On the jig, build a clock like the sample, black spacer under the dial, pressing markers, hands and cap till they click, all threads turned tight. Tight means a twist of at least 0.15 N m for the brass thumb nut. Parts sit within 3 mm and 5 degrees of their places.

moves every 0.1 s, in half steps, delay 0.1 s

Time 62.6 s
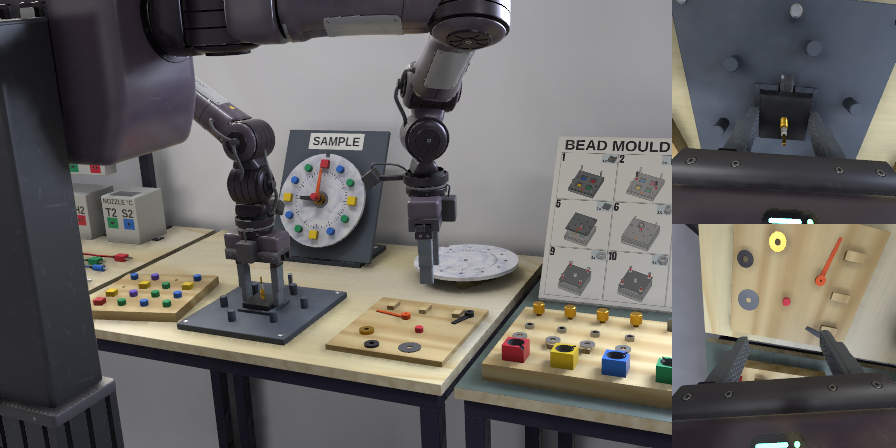C515 R526615573500600499520501598077e538508511 L458635615500600500589500454055e405518640

R412554471500492500466 L497442500
R420552475501492502500 L493444501500498500512
R439546480 L479452509500494500500
R460536486502498499500 L458462521500488500500
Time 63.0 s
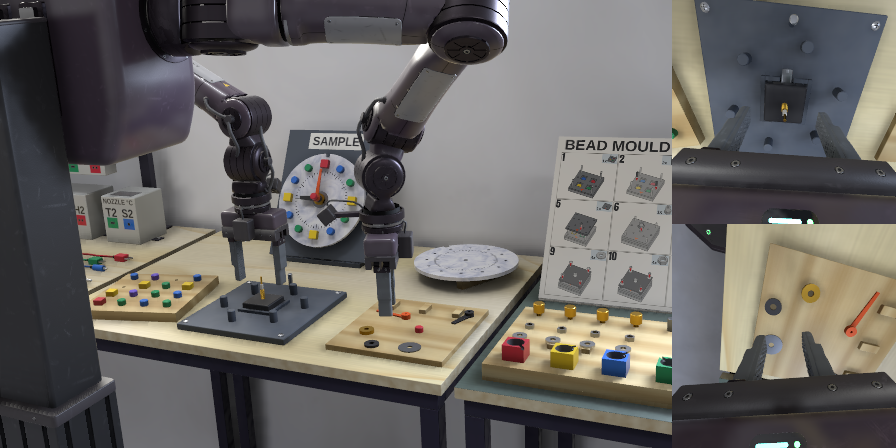C515 R509628567500600499515501599039e539513516 L457623615501600500589499455080e401511643

R479520494 L434468533500476500500
L415472541500464500500e419476533
Re501496507 L402478547500452500500e402480529
R497496500 L394480551500444500500e388486524
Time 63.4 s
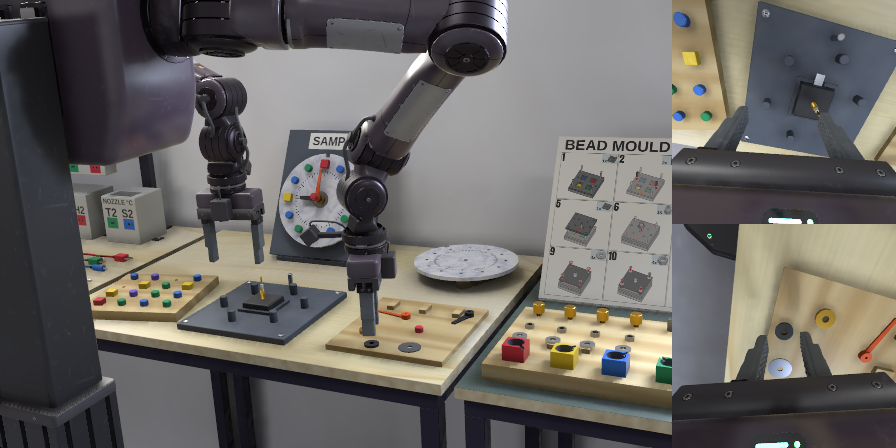C515 R505632566500600500514500599036e538515518 L445617622501600500596499471080e388506649

L392482552498440501500e383488515
Re503498503 L392486552498436501500e380490502
L392488552500436500500e380492492
L392488555500438500500e378494481
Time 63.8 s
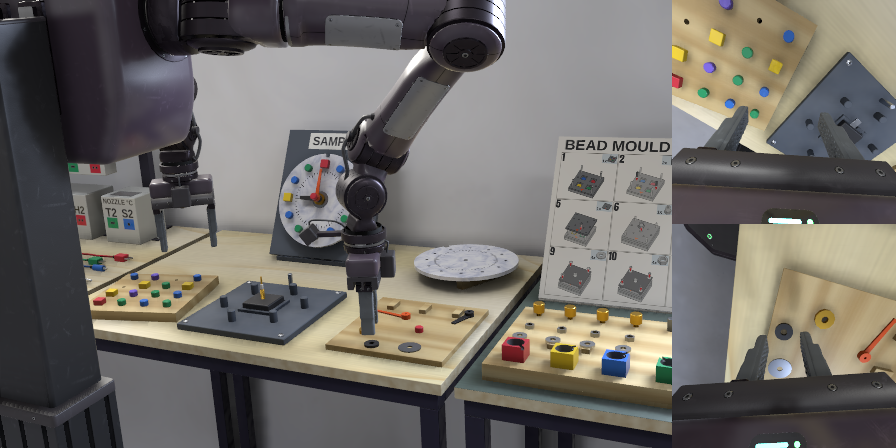C515 R505631566500600500514500599036e539514518 L419613635501600500597499523080e354503652

L392488555500440500500e378500468
L392492552500444500500e385512460
L403494546498454501500e404512455
R499498498 L415498541498464501500e430504462
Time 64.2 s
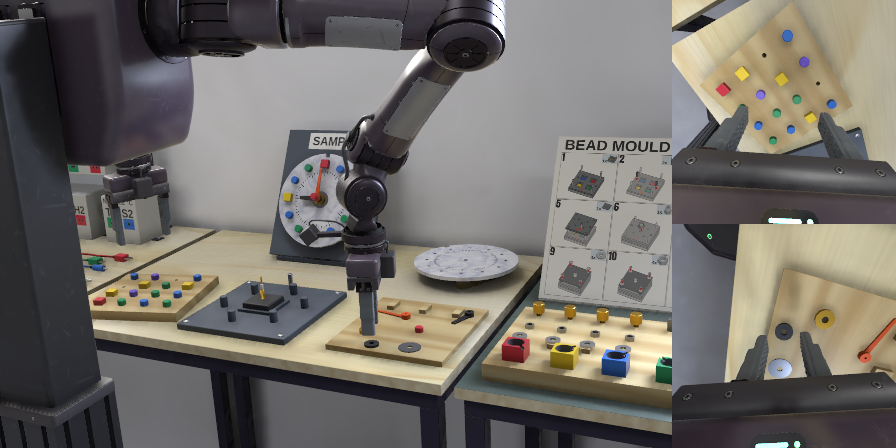C515 R505631566500600500514500599036e539514519 L396610647501600500578499563080e328504643

L436502532501478502500
L457504523501490502500
L478502511
L491500502
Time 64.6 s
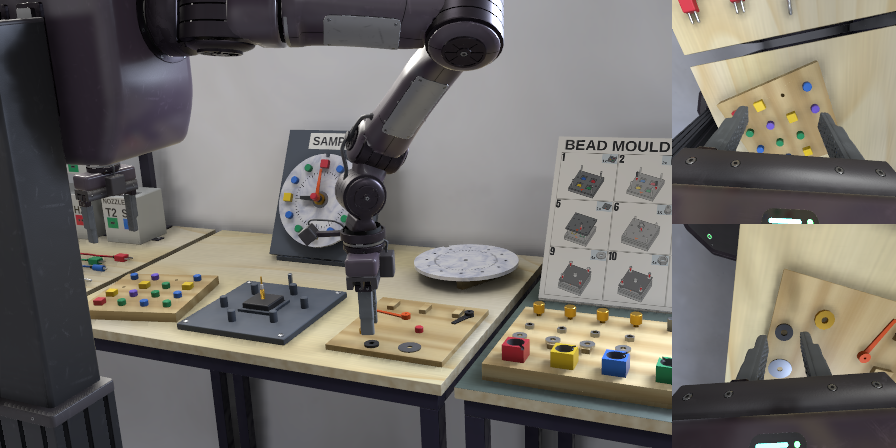C515 R505631566500600500514500599036e539514519 L383611654501600500568500573080e321504638

hold
hold
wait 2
R500500497 L502498499
R502500499
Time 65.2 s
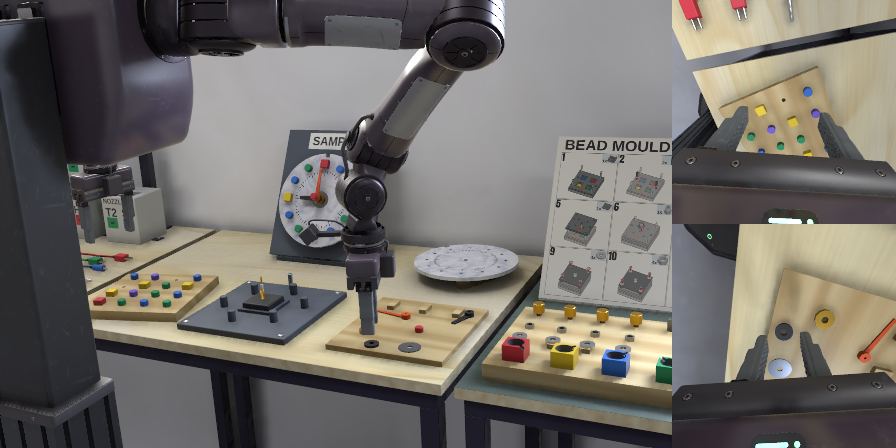C515 R505631566500600500514500599036e539514519 L382611654500600500568500573080e320504638

L500500497
L500500497
hold
hold
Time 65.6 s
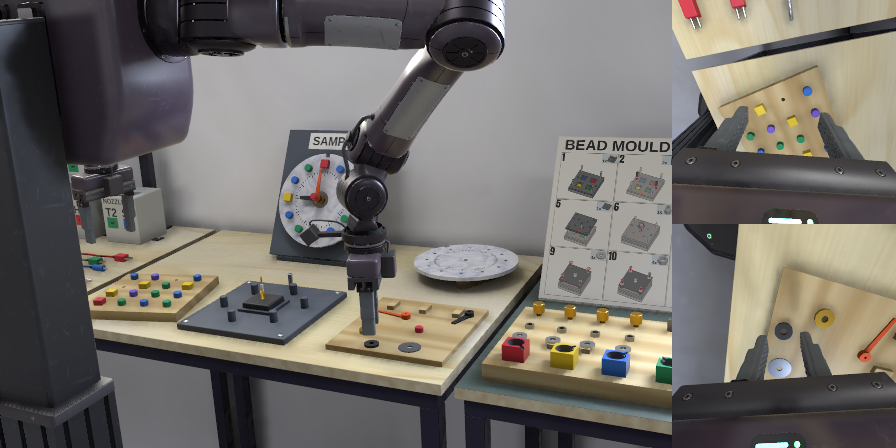C515 R505631566500600500514500599036e539514519 L383611654500600500568500573080e321504638

R500516497
R499532496
R497530497
R499520498
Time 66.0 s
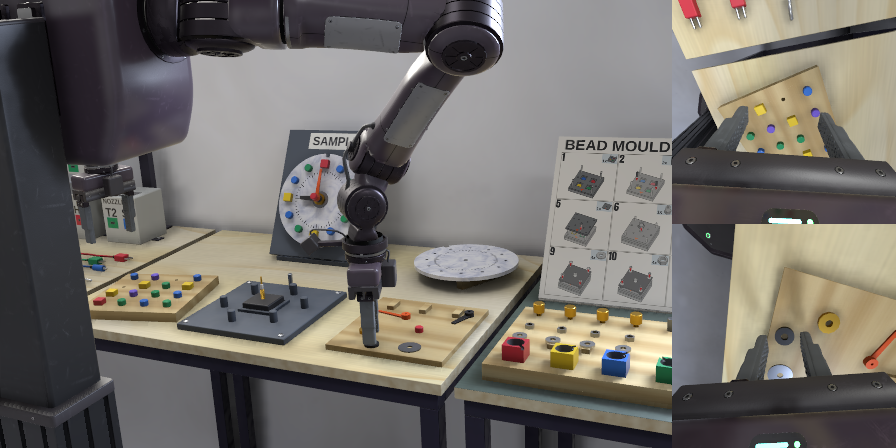C515 R505637566500600500514500599036e539516521 L383611654500600500568500573080e321504638

R499510498
hold
hold
R499498498500500500464
R499500498
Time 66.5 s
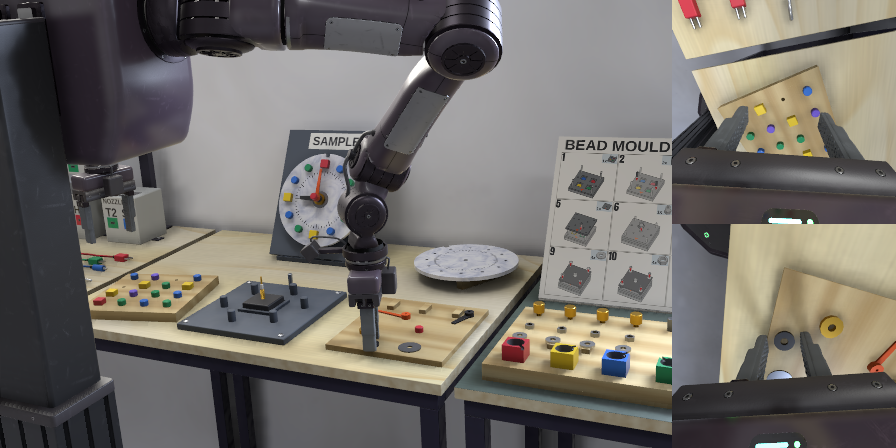C515 R505638566500600500514500599036e538517522 L383611654500600500568500573080e321504638

Re499508496
hold
hold
hold
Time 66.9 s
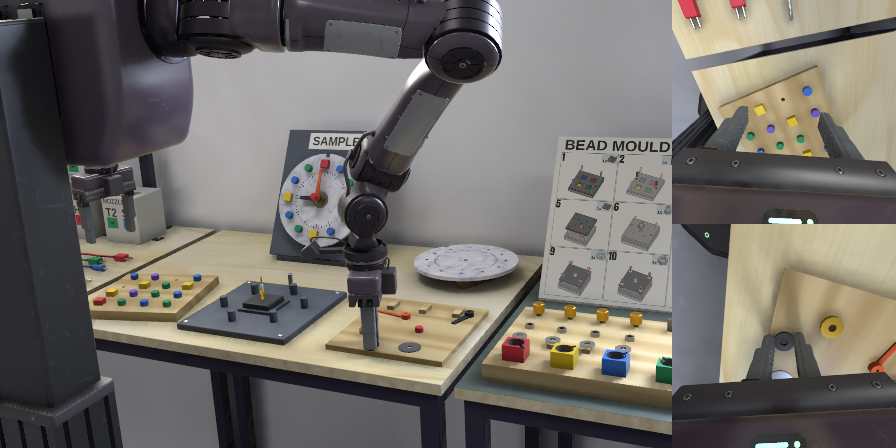C515 R505638566500600500514500599022e538518521 L383611654500600500568500573080e321505638

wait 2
R499488498
R499474498
R494456505500496500500
R483444517500488500500
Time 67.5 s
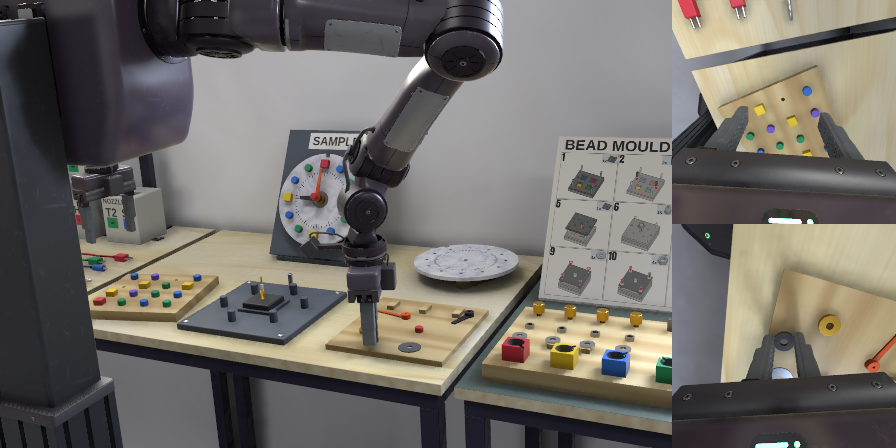C515 R505634566500600500514500599022e539516519 L383611654500600500568500573080e321505638

R464442535500480500500
R443444554500472500500
R429454571500462500500e494498606
R421466580499456498500e483502630
